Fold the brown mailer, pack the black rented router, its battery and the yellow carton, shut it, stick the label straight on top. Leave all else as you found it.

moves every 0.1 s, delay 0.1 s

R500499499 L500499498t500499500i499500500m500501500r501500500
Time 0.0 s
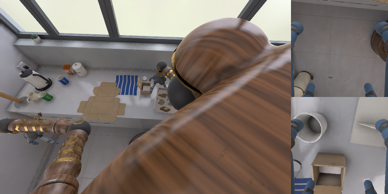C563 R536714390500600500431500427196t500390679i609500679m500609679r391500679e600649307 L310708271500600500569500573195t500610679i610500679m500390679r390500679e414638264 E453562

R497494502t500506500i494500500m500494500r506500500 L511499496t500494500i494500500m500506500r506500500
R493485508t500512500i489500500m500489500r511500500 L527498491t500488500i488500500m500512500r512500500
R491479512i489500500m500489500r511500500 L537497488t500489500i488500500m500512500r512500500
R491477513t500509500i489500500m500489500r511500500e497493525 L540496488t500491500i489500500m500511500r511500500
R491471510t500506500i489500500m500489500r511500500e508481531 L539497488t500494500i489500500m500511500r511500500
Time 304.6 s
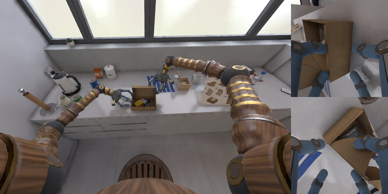C552 R527670401463591481408461493091t500445679i555500678m498555679r445500679e615579335 L464694387582557500459558430081t500550678i551499679m501450679r450500679e373635289 E500552

R500503489507499505500m502501500 Lm498500500
R500503489507498505500
R500504489507498505500m503502500e515506490 Li498501500
R500504490507498505500i500501501
R500505490507497504500m504502501 Lm498501499
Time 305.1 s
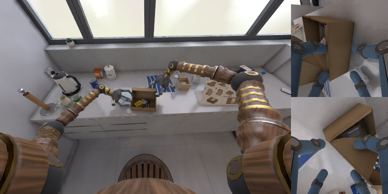C552 R526672397456589491412455486090t500445679i556500678m498555678r445500679e626582328 L464694387582557500459558430081t500550678i550499679m501450679r450500679e373635289 E500552

R500505491507497504500
R499505491506497504500m505502501 Li498502500
R499504494504498503500 Lm497501500
Ri500500499m506502501
hold
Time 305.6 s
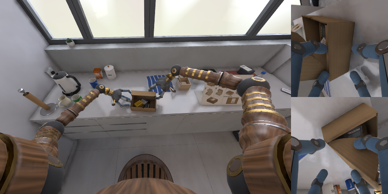C552 R526674394451587497415451479091t500445679i556500679m499556679r445500679e631586324 L464694387582557499459558430081t500550678i550500679m500450679r450500679e373635290 E500552

hold
Rm505501500 L498501500500499508500m497501500e494486510
R500501498500500500500t500499500i501500500m505502500r499500500 L498502500500499515500
R502505499500500507500m505503500 L498502499500500511500i497502500m496502500
R504510499501500514500t500497500i502500501m505504500r498500500 L499503499500500505500
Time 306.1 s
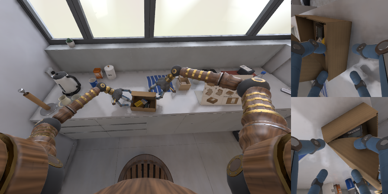C552 R526675394447585497417448479092t500444679i556500678m500556679r444500679e633589322 L463694387575566499452553430083t500550678i552498679m502447679r450500679e370629293 E500552

R505513499502501517500t500498500m504504500r498500500e510545476 L500504500i495504500m494505499
R505514499504501516500t500497500i503500500m504503500r497500500e508542475
R504513499506501513500m504501500 Li494505500m493506499
R503513499508501510500t500497500i503500500m504501500r497500500 Lm492506499
R501512499508499508500m504499499r497500500 Li493506499m492506499
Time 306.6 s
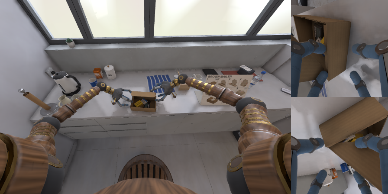C552 R527680395426567505434429475104t500441679i559500679m500565679r441500679e638610308 L463693387574567499452552430083t500550678i552498679m502448679r450500679e369629293 E500552

R500510499508497506500m504498499 Lm492507499
R497507498509493502500m504495499 Li493506499m491507499
R495506497509490498500 Li493506499
R495505497506493497500i502496500m506493499 Lm491507498
R498505498503497498500 Li493506499
